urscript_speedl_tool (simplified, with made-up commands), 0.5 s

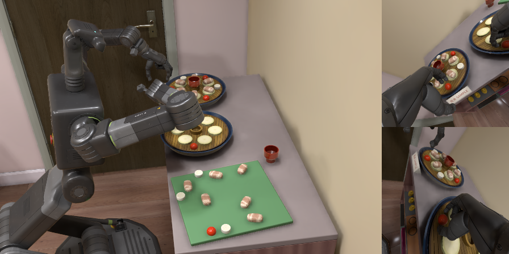R -115 1014 1477, 0 100 0, 58 0 82, 23, tips 14 20 124, 15 73 125, 6 43 74, -10 41 66, -21 39 60. L -189 945 1715, 0 100 0, -100 0 -5, 62, tips 15 -8 124, 24 -85 126, 6 -86 126, -10 -40 66, -22 -39 60. Base. Camera 1063, -3 58 81, 100 5 0

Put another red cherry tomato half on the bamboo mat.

right: speedl(in_tool([-0.031, -0.012, -0.037, 0.00, 0.00, 0.09]), a=5)
right: rq_move(188)
right: set_thumb([0.000, 0.000, 0.000])
right: set_index([0.000, 0.000, 0.000])
right: set_middle([0.000, 0.000, 0.000])
right: set_ring([0.000, 0.000, 0.000])
right: set_little([0.000, 0.000, 0.000])
left: speedl(in_tool([-0.001, 0.000, 0.000, 0.00, 0.00, 0.00]), a=5)
left: rq_move(89)
left: set_thumb([0.000, 0.000, 0.000])
left: set_index([0.000, 0.000, 0.000])
left: set_middle([0.000, 0.000, 0.000])
left: set_ring([0.000, 0.000, 0.000])
left: set_little([0.000, 0.000, 0.000])
set_base([0.000, 0.000, 0.000])
